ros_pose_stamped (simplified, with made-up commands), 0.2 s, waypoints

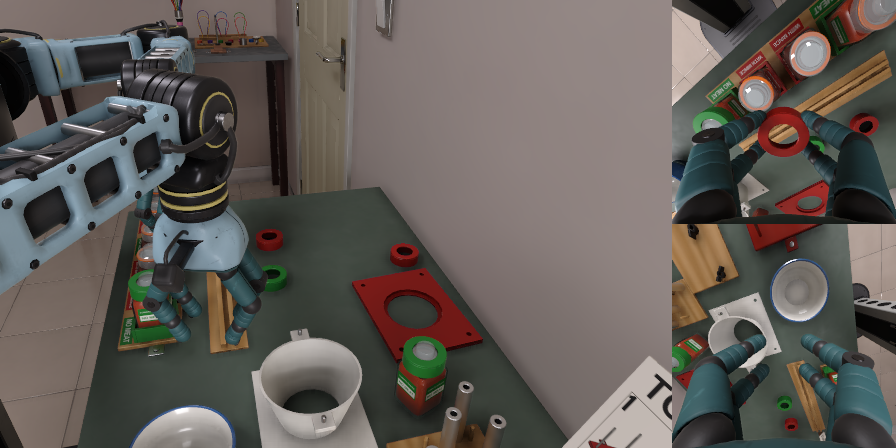R 373 -270 189, 0 1 -100, -95 30 0, 35, tips 19 -26 131, 19 25 131, -19 25 131, -19 -25 131. L 325 38 137, 1 0 -100, 59 81 1, 34, tips 19 24 130, 19 -26 130, -19 -26 131, -19 25 130. Base. Camera 396 -683 538, 22 83 -51, 97 -25 2
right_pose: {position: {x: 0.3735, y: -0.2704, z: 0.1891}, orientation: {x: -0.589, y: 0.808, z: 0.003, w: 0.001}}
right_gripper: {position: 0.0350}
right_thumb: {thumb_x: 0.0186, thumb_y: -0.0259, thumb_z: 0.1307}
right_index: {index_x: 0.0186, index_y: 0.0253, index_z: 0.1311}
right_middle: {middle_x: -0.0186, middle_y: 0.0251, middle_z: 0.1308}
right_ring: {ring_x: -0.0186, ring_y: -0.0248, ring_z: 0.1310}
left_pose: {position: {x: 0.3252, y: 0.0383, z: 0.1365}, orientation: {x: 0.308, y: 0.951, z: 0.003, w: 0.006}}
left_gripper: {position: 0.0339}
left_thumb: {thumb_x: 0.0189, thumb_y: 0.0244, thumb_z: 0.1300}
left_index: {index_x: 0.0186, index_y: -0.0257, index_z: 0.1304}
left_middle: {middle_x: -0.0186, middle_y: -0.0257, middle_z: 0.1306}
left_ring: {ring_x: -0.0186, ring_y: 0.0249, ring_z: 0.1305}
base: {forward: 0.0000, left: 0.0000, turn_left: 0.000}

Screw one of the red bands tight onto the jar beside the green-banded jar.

right_pose: {position: {x: 0.3739, y: -0.2700, z: 0.1891}, orientation: {x: -0.589, y: 0.808, z: 0.003, w: 0.001}}
right_gripper: {position: 0.0356}
right_thumb: {thumb_x: 0.0186, thumb_y: -0.0261, thumb_z: 0.1307}
right_index: {index_x: 0.0186, index_y: 0.0248, index_z: 0.1311}
right_middle: {middle_x: -0.0186, middle_y: 0.0247, middle_z: 0.1311}
right_ring: {ring_x: -0.0186, ring_y: -0.0244, ring_z: 0.1311}
left_pose: {position: {x: 0.2786, y: 0.0259, z: 0.1317}, orientation: {x: 0.240, y: 0.971, z: 0.002, w: 0.001}}
left_gripper: {position: 0.0199}
left_thumb: {thumb_x: 0.0182, thumb_y: 0.0067, thumb_z: 0.1243}
left_index: {index_x: 0.0186, index_y: 0.0040, index_z: 0.1176}
left_middle: {middle_x: -0.0186, middle_y: 0.0050, middle_z: 0.1177}
left_ring: {ring_x: -0.0186, ring_y: -0.0034, ring_z: 0.1191}
base: {forward: -0.0001, left: 0.0004, turn_left: 0.000}
